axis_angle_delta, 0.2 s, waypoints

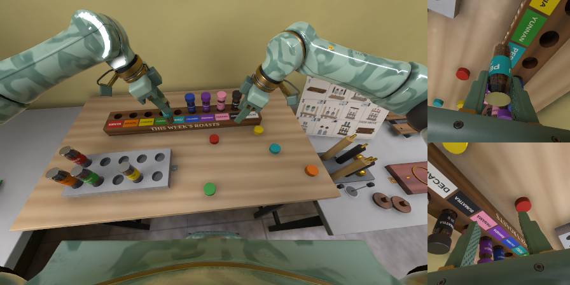R 503 -88 119, 10 33 -94, -96 28 -1, 53. L 518 155 135, 9 -33 -94, 96 26 0, 29. Base. Head 0 56. Camera 162 0 452, 56 0 -83, 0 -100 0

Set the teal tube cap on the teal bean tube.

right position: -2.4 -4.8 -2.2; rotation: -0.11 0.18 -0.98 2.8
left position: 3.7 -0.7 0.0; rotation: 0.11 -0.93 0.36 0.6; gripper: 2.1
